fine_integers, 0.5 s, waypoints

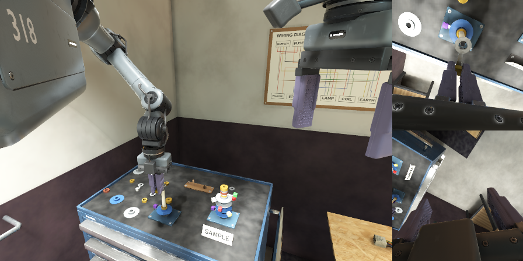R 386 -65 455, 0 0 -100, 0 -100 0, 94. L 195 347 144, -1 -1 -100, 86 -50 0, 11. Base. Camera 149 -244 542, 28 90 -33, 95 -31 -3
38647,-6458,45484,31415,-3,-7,9400,19537,34741,14396,27188,15638,-216,1078,0,0,0

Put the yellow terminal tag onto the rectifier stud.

38654,-6441,45488,31417,-4,-5,9400,20107,35084,13238,25580,16187,-2473,27,6,8,1
